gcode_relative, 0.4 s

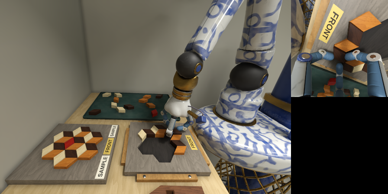R 333 68 27, 4 -10 -99, 100 5 4, 26, tips 0 -24 133, 19 12 133, -14 8 130. Base. Camera 462 467 338, -5 -91 -41, -100 3 5

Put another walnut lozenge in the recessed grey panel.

G91 G1 X-0.3 Y-0.1 Z-0.8 A0.0 B0.0 C0.0 S24.0
M100 (thumb) 0.0 -3.3 1.0
M100 (index) 3.6 4.7 2.1
